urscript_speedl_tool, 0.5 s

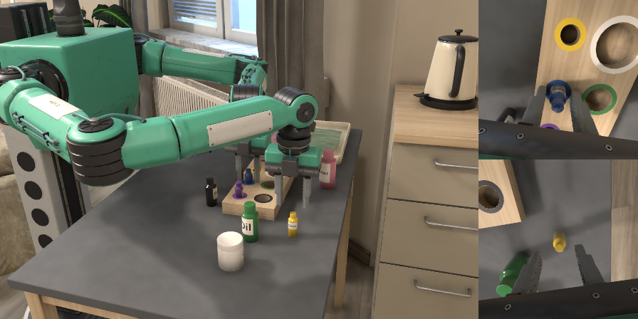R 99 466 821, 0 100 0, 95 0 -30, 46. L 7 503 1019, -1 100 0, 95 1 -30, 33. Base. Camera 1355, -1 41 91, 100 4 0

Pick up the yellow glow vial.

speedl(in_tool([0.000, 0.000, 0.000, 0.00, 0.00, 0.00]), a=5) # right
rq_move(149) # right
speedl(in_tool([0.001, -0.001, -0.051, 0.00, 0.00, 0.00]), a=5) # left
rq_move(179) # left
set_base([0.000, 0.000, 0.000])
